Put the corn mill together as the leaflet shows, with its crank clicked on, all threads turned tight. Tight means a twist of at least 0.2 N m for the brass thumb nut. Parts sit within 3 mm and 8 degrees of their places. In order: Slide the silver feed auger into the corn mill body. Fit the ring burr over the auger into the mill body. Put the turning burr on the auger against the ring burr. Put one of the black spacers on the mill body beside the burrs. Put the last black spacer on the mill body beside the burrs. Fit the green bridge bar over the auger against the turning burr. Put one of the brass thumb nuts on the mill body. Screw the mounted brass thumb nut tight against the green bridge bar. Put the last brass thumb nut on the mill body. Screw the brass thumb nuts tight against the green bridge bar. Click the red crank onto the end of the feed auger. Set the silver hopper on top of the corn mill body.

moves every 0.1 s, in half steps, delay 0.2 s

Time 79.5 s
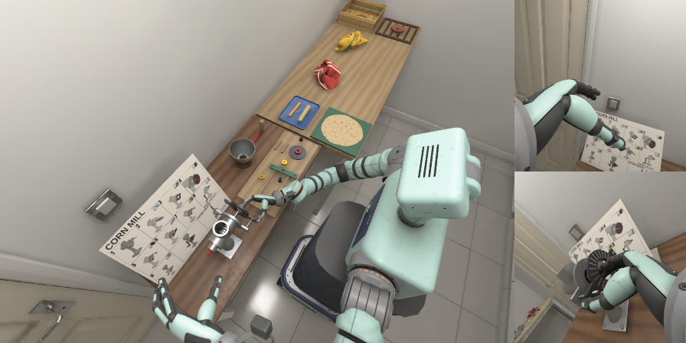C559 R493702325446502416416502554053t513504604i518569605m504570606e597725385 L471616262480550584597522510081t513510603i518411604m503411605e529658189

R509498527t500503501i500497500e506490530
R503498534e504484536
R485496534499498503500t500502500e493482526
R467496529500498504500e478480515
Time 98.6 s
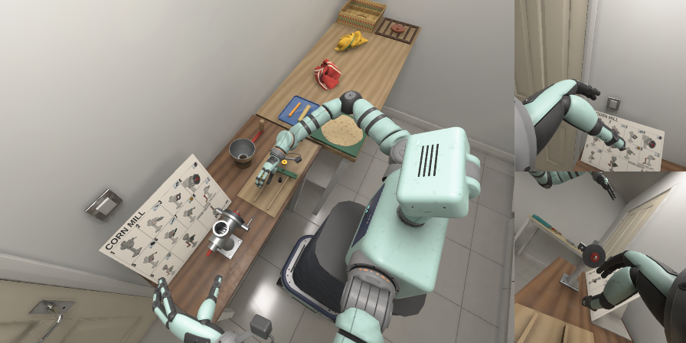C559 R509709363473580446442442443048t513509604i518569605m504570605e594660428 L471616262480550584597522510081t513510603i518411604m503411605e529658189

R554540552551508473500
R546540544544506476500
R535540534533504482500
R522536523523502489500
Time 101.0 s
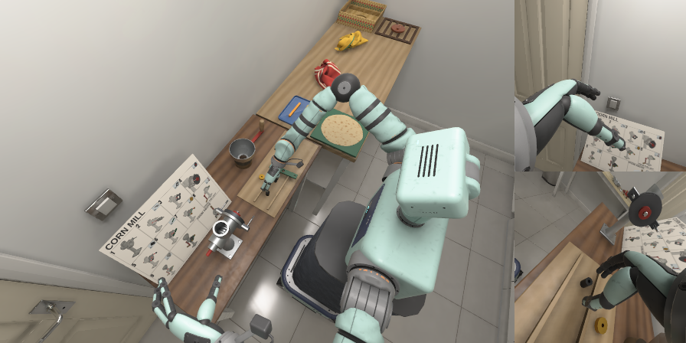C559 R516727369500600500433501426048t513509604i518569605m504570605e574630408 L471616262480550584597522510081t513510603i518411604m503411605e529658189

R500498496500494500500
R496496493500488500500
R493496490500484500500
R491496486500482500500
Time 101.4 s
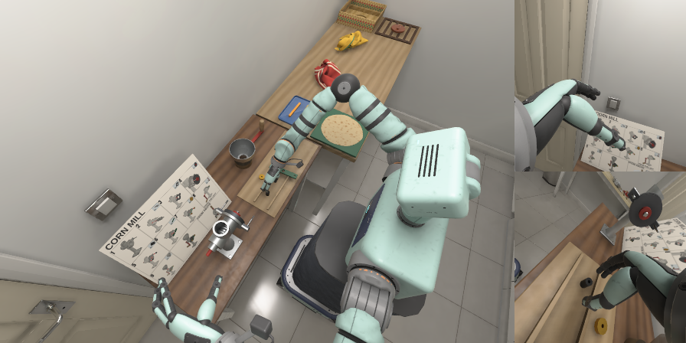C559 R516728368500600500434500425048t513509604i518569605m504570605e574630408 L471616262480550584597522510081t513510603i518411604m503411605e529658189

R491496486498482501500
R493496490498486501500
hold
R502498499500498500500
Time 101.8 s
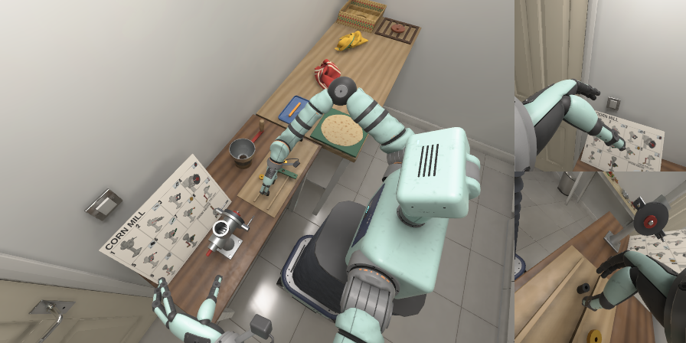C559 R513727365500600500444500417048t513509604i518569605m504570605e572632407 L471616262480550584597522510081t513510603i518411604m503411605e529658189

hold
hold
R504518500t500506500i500494500m500495500
R504540500t500511500i500489500m500489500
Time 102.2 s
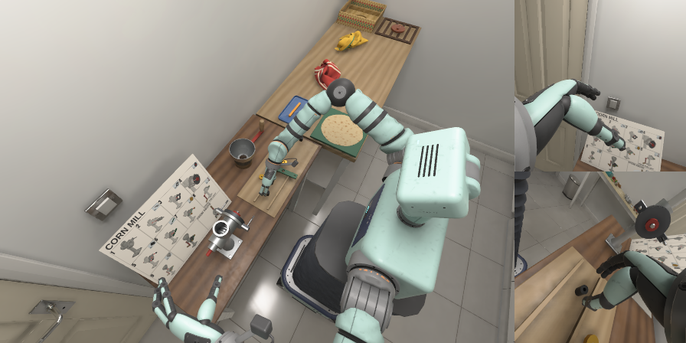C559 R513727365500600500447500415048t513509604i518569605m504570605e571633406 L471616262480550584597522510081t513510603i518411604m503411605e529658189

R502542499t500512500i500488500m500488500
R502534499t500511500i500488500m500488500
R503520501t500509500i500494500m500495500
R503506501t500503500i500495500m500495500
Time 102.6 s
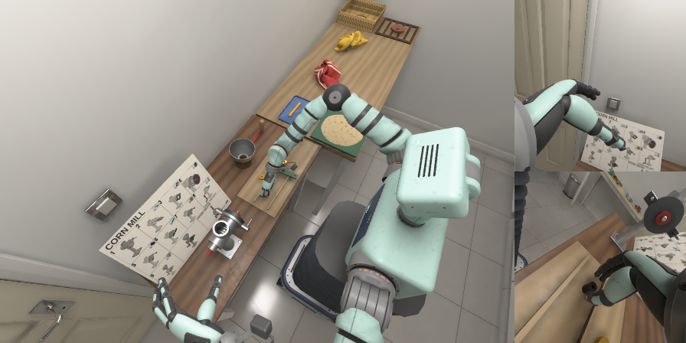C559 R513735365501600500447500415027t513519604i518559606m504559605e569638407 L471616262480550584597522510081t513510603i518411604m503411605e529658189

R504500500t500503500m500497500
Ri500497500m500499500
Rt501510498i500492498m500497499
Rt500502500i500498500m500499500
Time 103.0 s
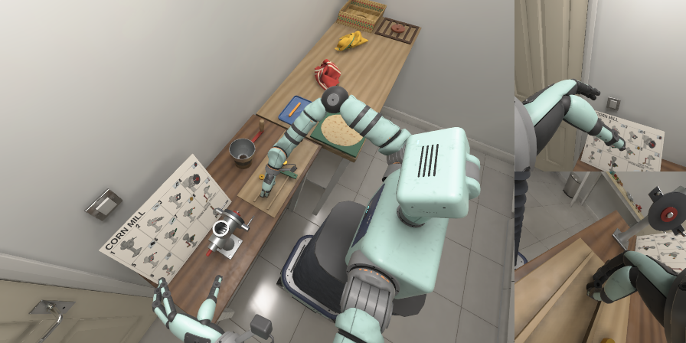C559 R513737365500600500447500415016t513524605i518553606m504553605e569641407 L471616262480550584597522510081t513510603i518411604m503411605e529658189

Ri500501500
Ri500502500
Ri500502500
R503496501i500501500m500499500
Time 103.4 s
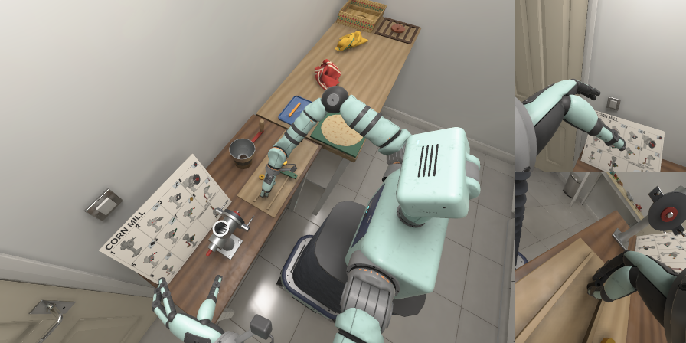C559 R513737365500600500447500415013t513526605i518551605m504553605e569641407 L471616262480550584597522510081t513510603i518411604m503411605e529658189

R503490501
R503480501
R500468500496504500500m499498500
R495460498488508499500
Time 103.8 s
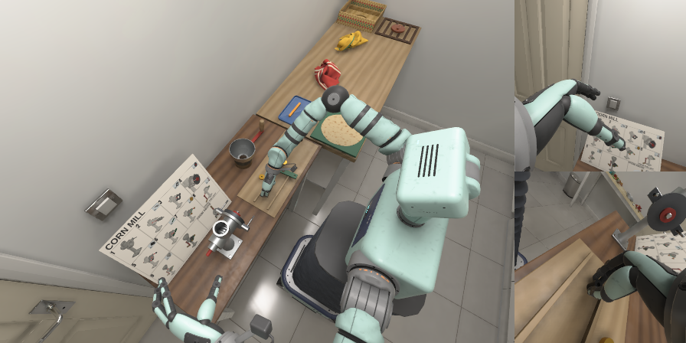C559 R513736365500600500447500415013t513526605i518552605m504553606e569640407 L471616262480550584597522510081t513510603i518411604m503411605e529658189

R487456495479516497500
R480456496470522493500m500499499
R473460495460530491500
R470466493450536489500t499501499m501499499
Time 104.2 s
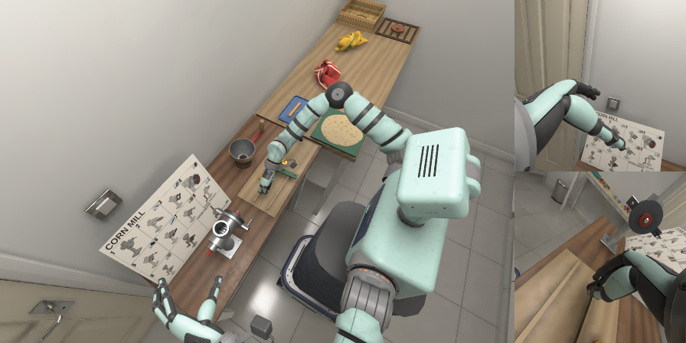C559 R510728364502599488439492421013t513526605i518552605m503552606e571638409 L471616262480550584597522510081t513510603i518411604m503411605e529658189

R469470491447536488500
R466472490446538490500t499502499
R466472490446538490500
R469472491448538490500t500502500
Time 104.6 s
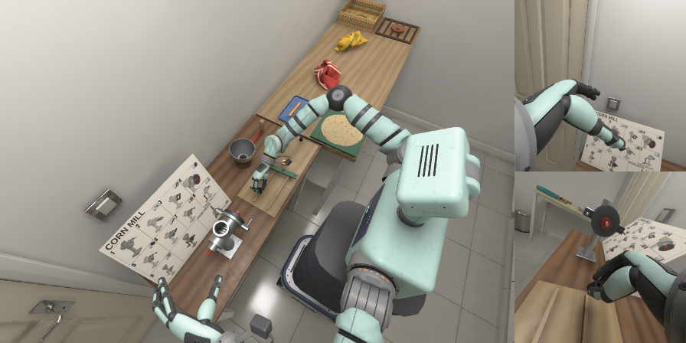C559 R503721360503588453420474446013t512526604i518552605m503552605e575646415 L471616262480550584597522510081t513510603i518411604m503411605e529658189

R472474489448538490500
R472474487446538490500
R471474485446538490500
R471474485447540488500
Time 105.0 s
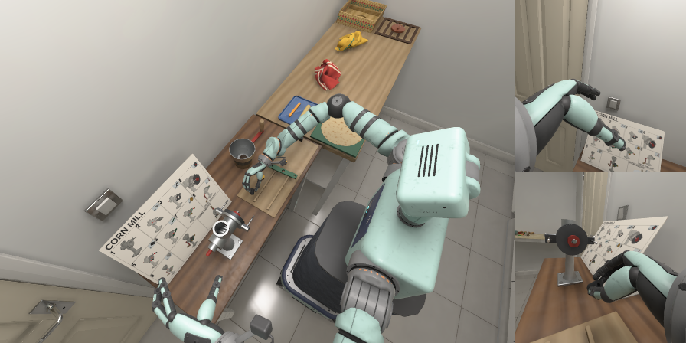C559 R495714357491563423407467483013t512526604i518552605m504552605e579660419 L471616262480550584597522510081t513510603i518411604m503411605e529658189

R470474484447540488500
R471474481446538490500
R472474478449536491500
R472476480453536490500
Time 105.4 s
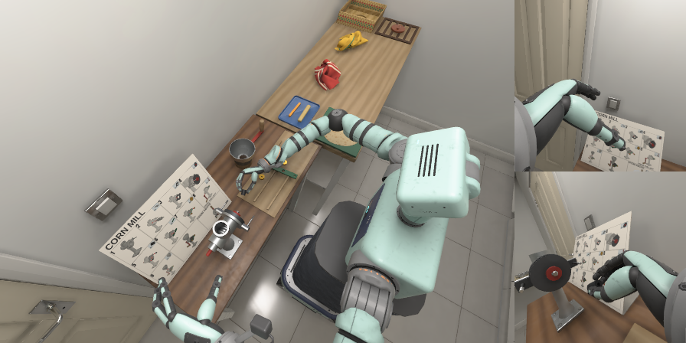C559 R487708353471531410405477523013t512527604i518552605m504552605e585679419 L471616262480550584597522510081t513510603i518411604m503411605e529658189

R474480479461530492500
R479484479469524495500
R484490481481516498500
R491494486491508500500
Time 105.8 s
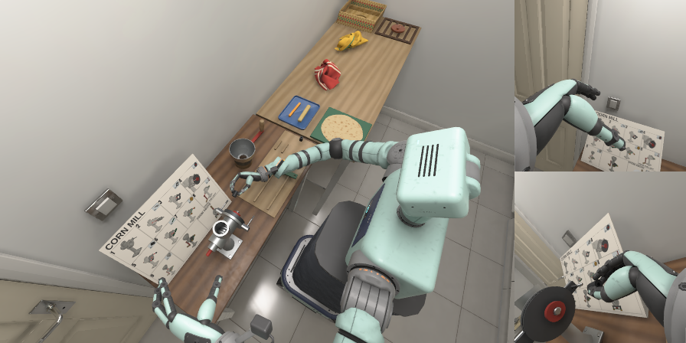C559 R480703349451505413413496548013t512527604i518552605m504552605e590708404 L471616262480550584597522510081t513510603i518411604m503411605e529658189

R496494493
Rt501502500
R504496498500500500500
R504498498
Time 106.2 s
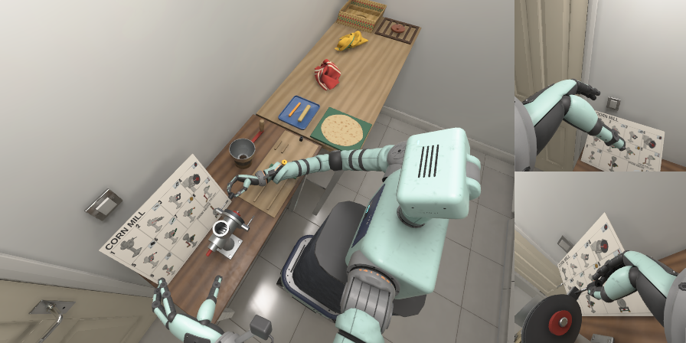C559 R478702347447500415415500553013t512527604i518552605m504552605e589716394 L471616262480550584597522510081t513510603i518411604m503411605e529658189

hold
hold
Rt499502499
R502496499
hold
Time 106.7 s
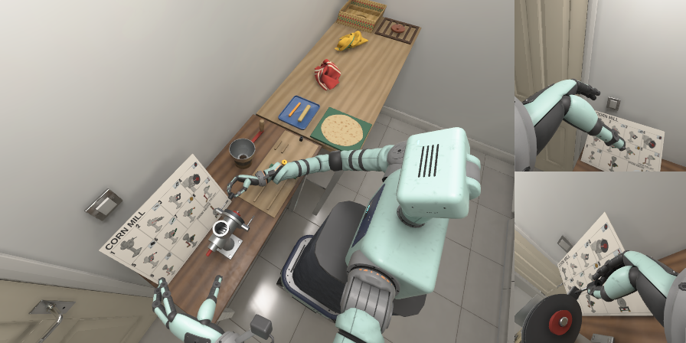C559 R478702347447500415415500553013t514527605i518552605m504552605e589716394 L471616262480550584597522510081t513510603i518411604m503411605e529658189

hold
Rt499501500m500498499
hold
hold
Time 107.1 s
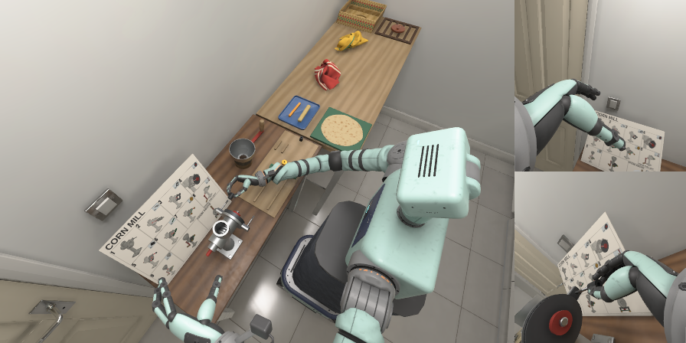C559 R477702347447500415415500553012t513527604i518552605m504552605e589716393 L471616262480550584597522510081t513510603i518411604m503411605e529658189

R504496498498504501500
R503496496498506501500
R502496495498506501500e501514479
R502496495499506503500
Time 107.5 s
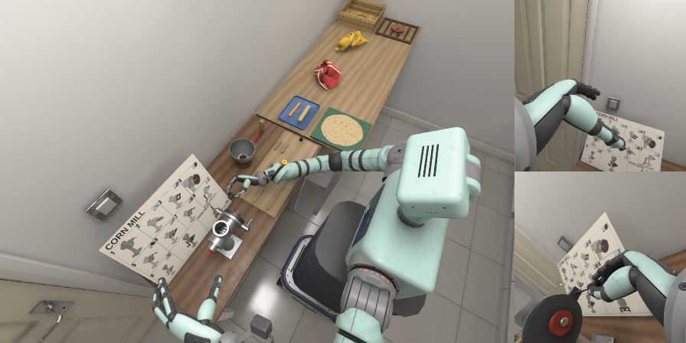C559 R477702346446499416416500554013t513526605i518552605m503552605e589717392 L471616262480550584597522510081t513510603i518411604m503411605e529658189

R501496497499506503500m500498500
R500496496498504501500
R499496494
R499496494
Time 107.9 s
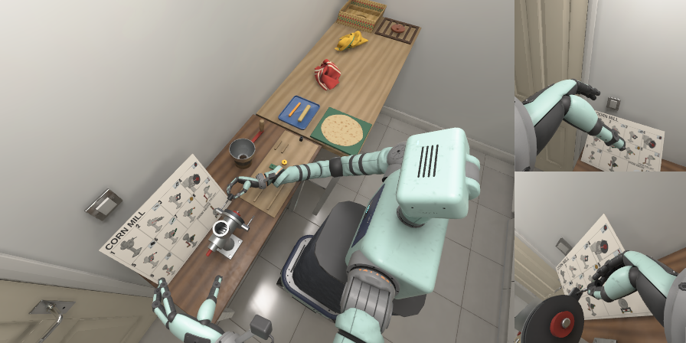C559 R477702345442498418418500558013t513526605i518552605m503552605e590720387 L471616262480550584597522510081t513510603i518411604m503411605e529658189

R499498494
R498498496t500502499
R501496497
R502496499m500499499
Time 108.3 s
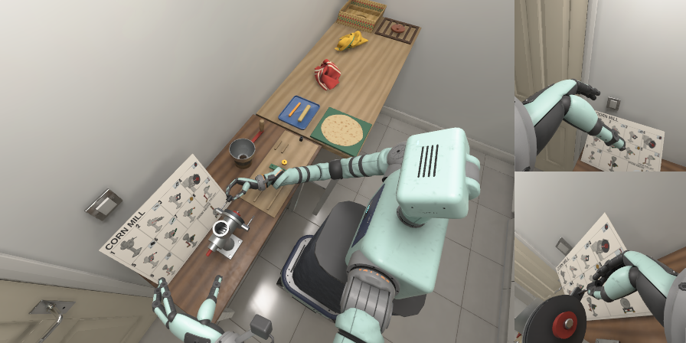C559 R476702344442498419419500558013t513526605i518552605m503552606e589721385 L471616262480550584597522510081t513510603i518411604m503411605e529658189

hold
hold
hold
hold
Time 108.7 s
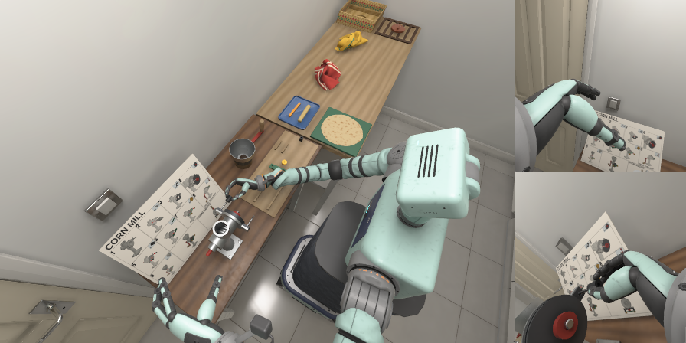C559 R476702344442498419419500558013t513527604i518552605m503552605e589721385 L471616262480550584597522510081t513510603i518411604m503411605e529658189

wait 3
R502498499
R499498494t499502500
R494496487
R491496482
R489496478m500498500
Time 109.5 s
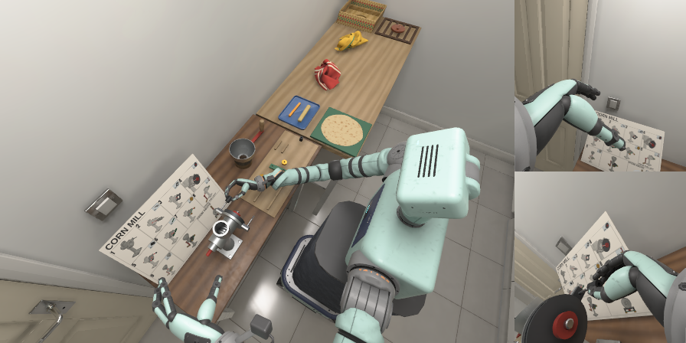C559 R475702343442498419419500558013t513527604i518552605m503552605e589721384 L471616262480550584597522510081t513510603i518411604m503411605e529658189

R489496477t500502500
R489496478
R490496480
R493496486m500498499
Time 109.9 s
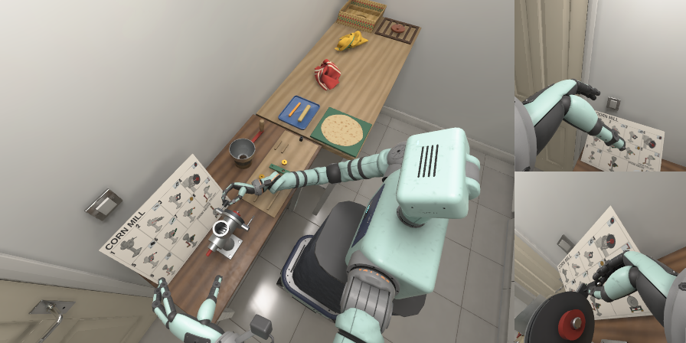C559 R472702338442498419419500558012t512527605i518552605m503552606e586721379 L471616262480550584597522510081t513510603i518411604m503411605e529658189

R496496493
R501498497
Rt500501499
hold
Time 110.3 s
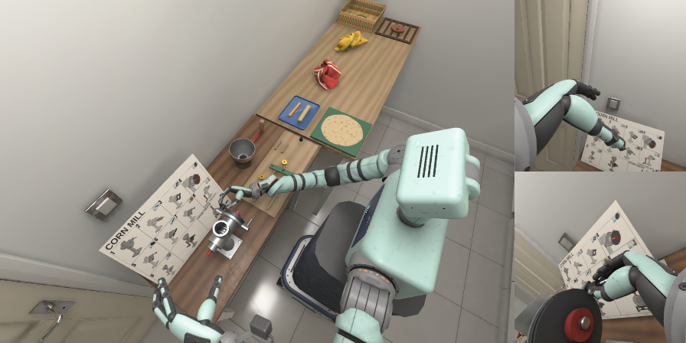C559 R470702335442498419419500558012t513527605i518552605m503552605e584720376 L471616262480550584597522510081t513510603i518411604m503411605e529658189

R502496499m501498499
hold
hold
hold
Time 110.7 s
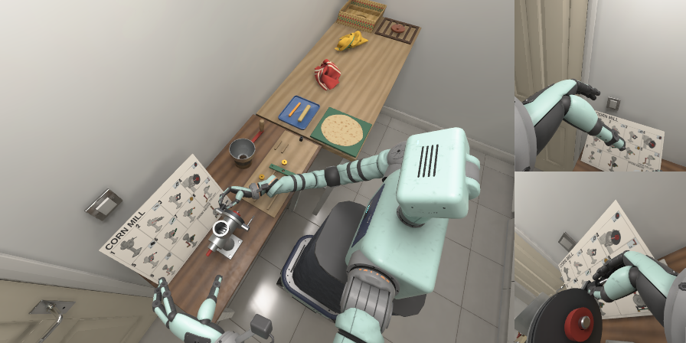C559 R470702335442498419419500558013t513527604i518552605m503552605e583721376 L471616262480550584597522510081t513510603i518411604m503411605e529658189

hold
hold
Rt499501500i500501500m500500499
Rt499494500i500506500m499506500
Rt499487500i500512500m499513500
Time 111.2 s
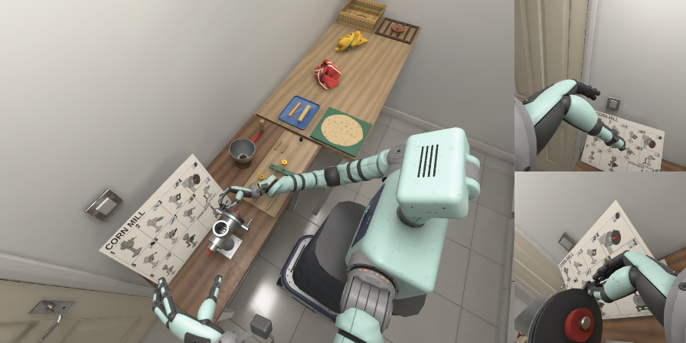C559 R470702335442498419419500558013t513527604i518552605m504552605e583720376 L471616262480550584597522510081t513510603i518411604m503411605e529658189

Rt500481500i500516500m499519500
Rt501486500m500513500
Rt501491500
hold
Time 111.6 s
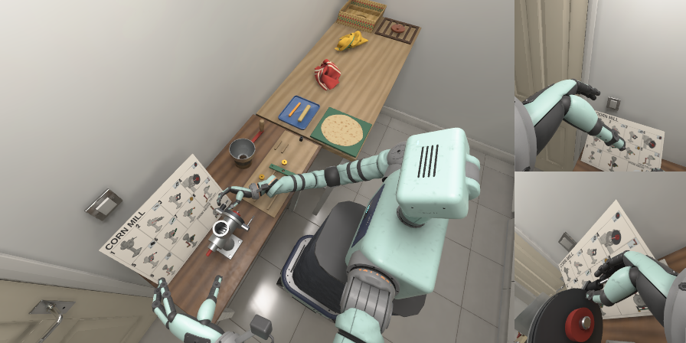C559 R470702335442498419419500558034t512516604i518563606m503563605e583720376 L471616262480550584597522510081t513510603i518411604m503411605e529658189

Rt500499500
Rt500501500
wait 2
R505496506
R511496513
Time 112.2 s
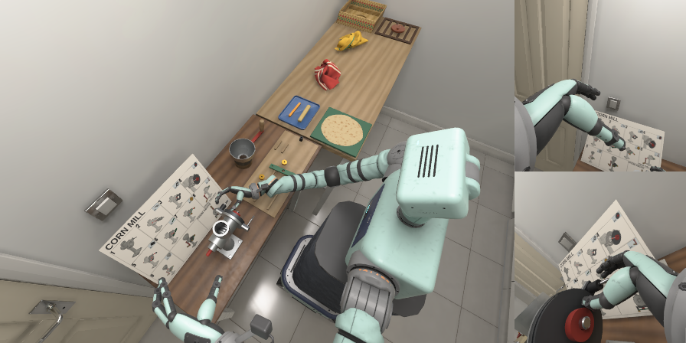C559 R470702335442498419419500558048t513509604i518569605m503570605e583720376 L471616262480550584597522510081t513510603i518411604m503411605e529658189

R519498526502500499500
R528500540504500498500
R543500557509500496500
R557502572515500490500
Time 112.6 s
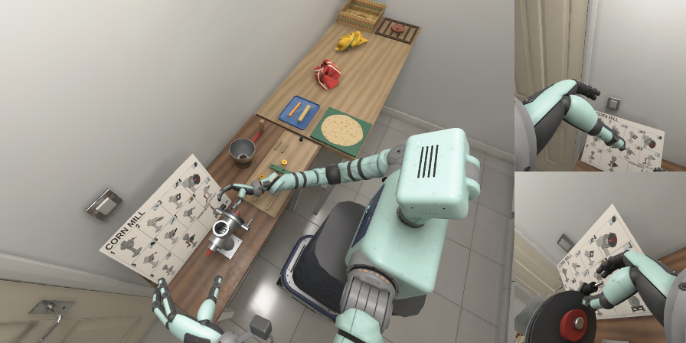C559 R473702339442499419419500558048t513509604i518569605m503570605e585721379 L471616262480550584597522510081t513510603i518411604m503411605e529658189

R568504585523498484500e555472604
R577508594530498479500e560450620
R581510598535498476500
R584512599539498474500
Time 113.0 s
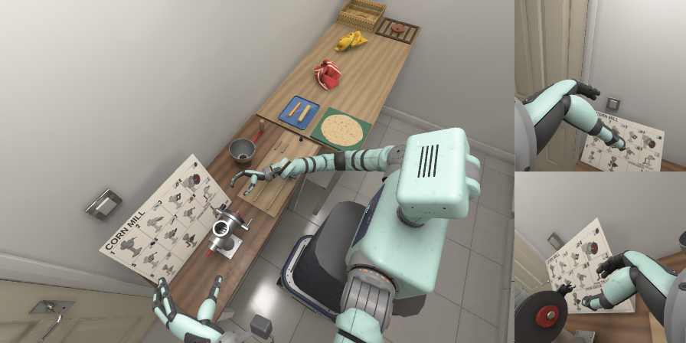C559 R485704355442516420419499558048t513509604i518569605m503570605e595719396 L471616262480550584597522510081t513510603i518411604m503411605e529658189

R584512599539498474500
R583510597539498474500
R584510599538498473500
R584512599540496472500
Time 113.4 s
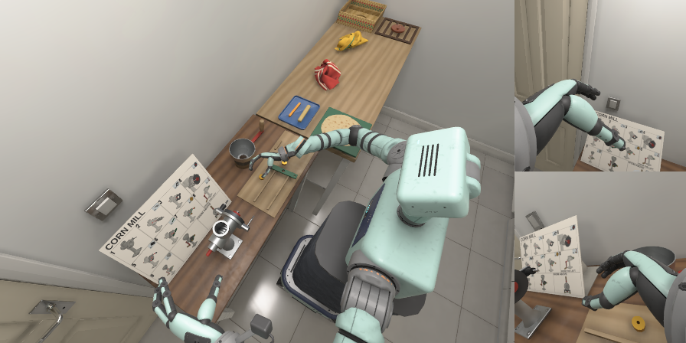C559 R503708377449548429418498557048t513509604i518570605m503570605e611704419 L471616262480550584597522510081t513510603i518411604m503411605e529658189

R584512599540496472500
R584512599540498472500
R583514597539498474500
R583514597539498474500
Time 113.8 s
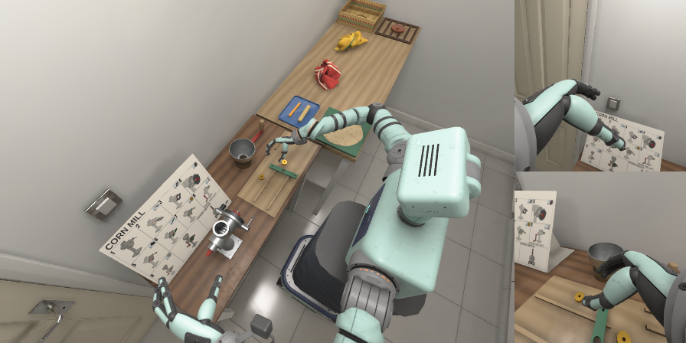C559 R522712399463576446417499556048t513509604i518570605m503570605e627682431 L471616262480550584597522510081t513510603i518411604m503411605e529658189

R583514597540498472500
R583516597540500472500
R579518593539500474500
R574522588537498475500
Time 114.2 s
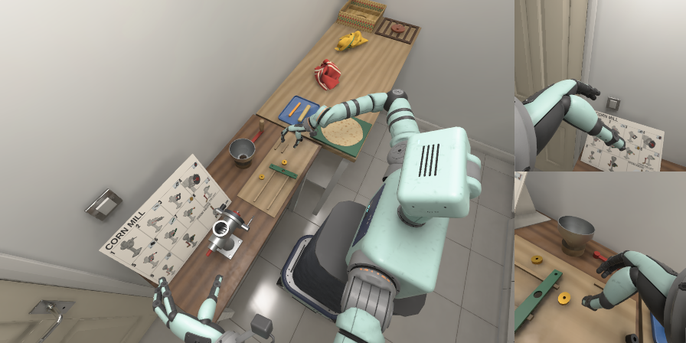C559 R540717421480593471416499554048t513509604i518570605m503570605e640666433 L471616262480550584597522510081t513510603i518411604m503411605e529658189

R563526574530498479500
R548530557523500484500
R531528536515500490500
R517522516508500494500
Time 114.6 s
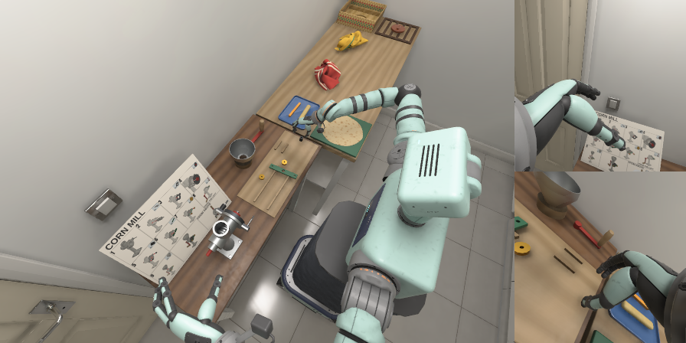C559 R555723439496600494415500553048t513509604i518570605m503570605e648658431 L471616262480550584597522510081t513510603i518411604m503411605e529658189

R506512504
R503504501
hold
hold
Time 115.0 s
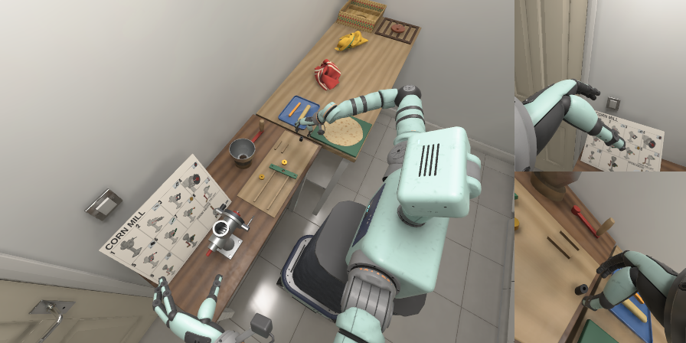C559 R558728443500600500415500553048t513509604i518570605m503570605e649660431 L471616262480550584597522510081t513510603i518411604m503411605e529658189

hold
hold
R501496497
hold
R499498498
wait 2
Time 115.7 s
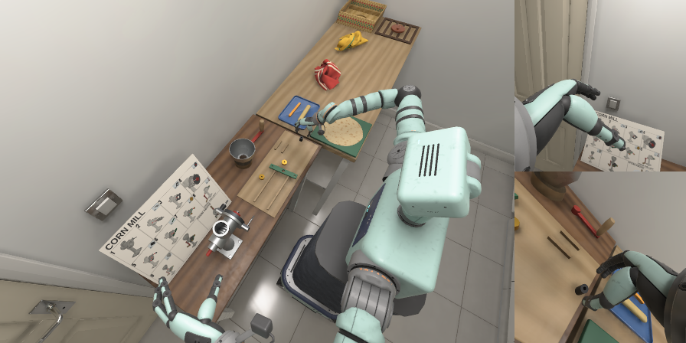C559 R558727443500600500415500553048t513509604i518570605m503570605e649660431 L471616262480550584597522510081t513510603i518411604m503411605e529658189

R502500499
R504518498t500506500i500494500m500494500
R504536498t500512500i500488500m500488500
R502540499t500512500i500488500m500488500
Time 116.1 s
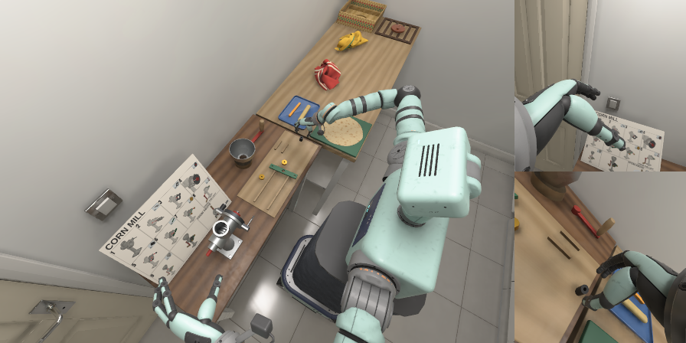C559 R558728443500600500415500553048t513509604i518570605m503570605e648660431 L471616262480550584597522510081t513510603i518411604m503411605e529658189

R502532499t500511500i500487500m500488500e492516502
R502520499t500509500i500494500m500495500
R502506499t500503500i500495500m500495500
Rt500503500m500497500
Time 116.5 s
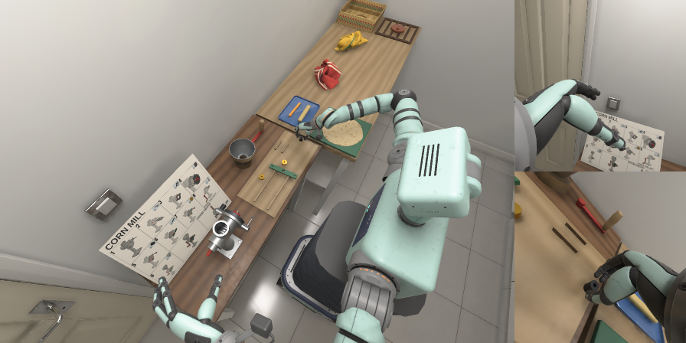C559 R558736443500600500415500553024t513521605i518557606m503557605e647665431 L471616262480550584597522510081t513510603i518411604m503411605e529658189

R502498499t500502499i500496499m500498500
Rt501511497i500492498m500496499
Rt500503499i500497499m500499500
Rt501508498i500494498m500497499
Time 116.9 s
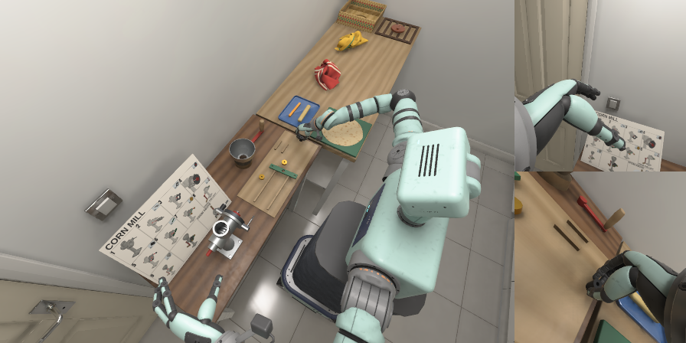C559 R558737443500600500415500553015t513525605i518552606m503553605e647665431 L471616262480550584597522510081t513510603i518411604m503411605e529658189

Rt501511496i499492497m500496498
Rt501511497i499493498
R502496499t500509497i499494498m500497499
R502488499t500508498
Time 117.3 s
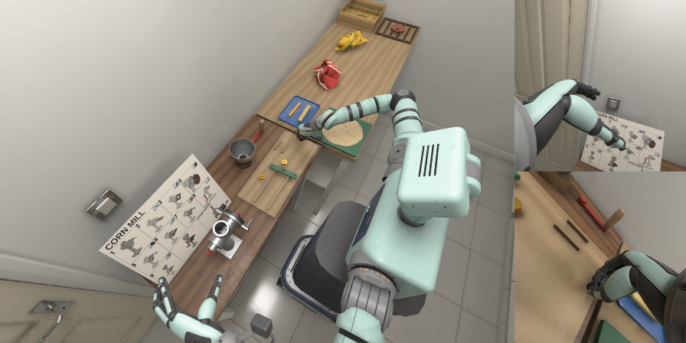C559 R558737443500600500415500553010t513528604i518549605m503552605e647665431 L471616262480550584597522510081t513510603i518411604m503411605e529658189

R501480497t500507498i500495498
R497468488496500502500t501506498i500496498m501498499
R490458476492500506500t501505499i500497499
R480456454483500511500t500504499i500498499
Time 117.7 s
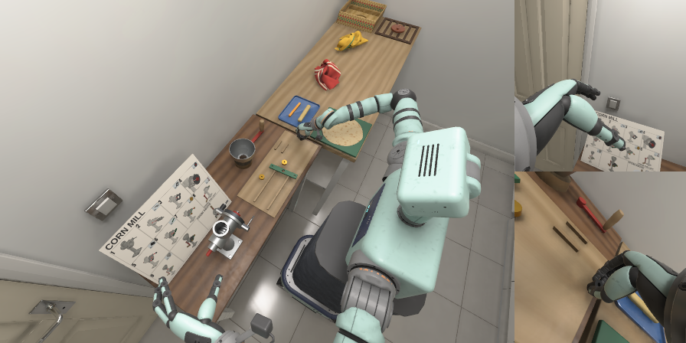C559 R558736443500600500415500553010t513528604i517549605m503551605e647664431 L471616262480550584597522510081t513510603i518411604m503411605e529658189

R469456431476500514500t500506498i500497499
R457460412468500520500t500507498i500496499
R450468398461500526500t501508498i500495499
R448470388458500527500t501510497i499494498m500496499
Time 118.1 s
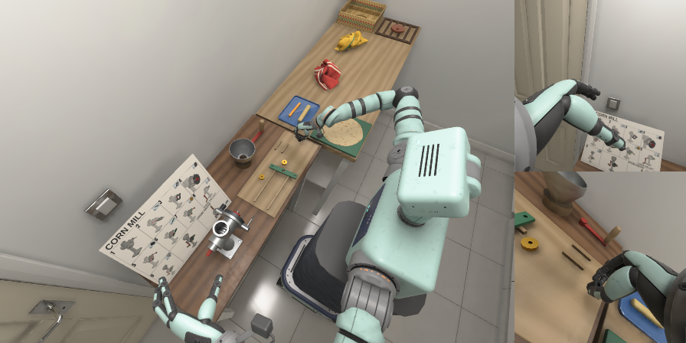C559 R553727433493599488416500554011t513527604i518550605m504552605e647661431 L471616262480550584597522510081t513510603i518411604m503411605e529658189

R447470386458498527500
R447470386458498527500t501508498
R447472386458500527500t501507498i500496499m500497499
R447474386458500527500t501505499i500497499m500498499
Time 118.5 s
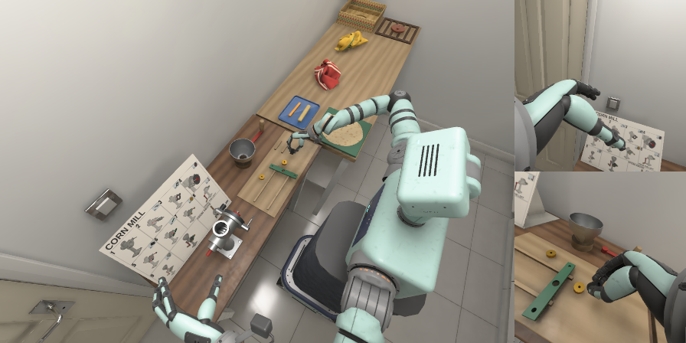C559 R541720408475588460415500553010t513528604i517549605m504552605e643669432 L471616262480550584597522510081t513510603i518411604m503411605e529658189

R444472385456500528500t501504499m500499499
R446472384458500527500t500503500i500498500
R447474386458500527500t500502500i500499500m500499500
R447474386458500527500
